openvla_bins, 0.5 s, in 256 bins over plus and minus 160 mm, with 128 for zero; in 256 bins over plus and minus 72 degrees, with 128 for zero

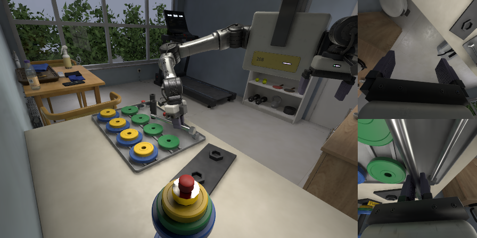R 0 26 810, 15 93 34, 56 -36 74, 15. L 441 -83 564, -6 88 48, -94 -21 26, 94. Base. Camera 479, 6 -88 -48

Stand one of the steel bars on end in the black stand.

141 133 84 135 66 110 1 128 128 128 128 128 128 255 128 128 128
